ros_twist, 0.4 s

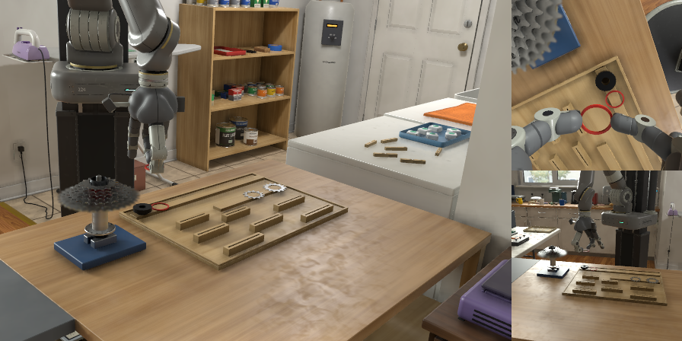R 499 114 130, 0 0 -100, -100 -6 0, 32, tips 0 -29 158, 30 104 171, 0 26 160, -30 109 170. Base. Camera 1655 -3 529, -91 27 -32, 26 96 7

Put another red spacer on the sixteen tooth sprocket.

twist: {linear: {x: 0.190, y: -0.172, z: 0.113}, angular: {x: 0.01, y: 0.00, z: -0.73}}
gripper: {position: 0.017}
thumb: {thumb_x: 0.000, thumb_y: 0.000, thumb_z: 0.000}
index: {index_x: 0.000, index_y: 0.000, index_z: 0.000}
middle: {middle_x: 0.000, middle_y: 0.000, middle_z: 0.000}
ring: {ring_x: 0.000, ring_y: 0.000, ring_z: 0.000}
cmd_vel: {linear: {x: 0.000, y: 0.000}, angular: {z: 0.000}}
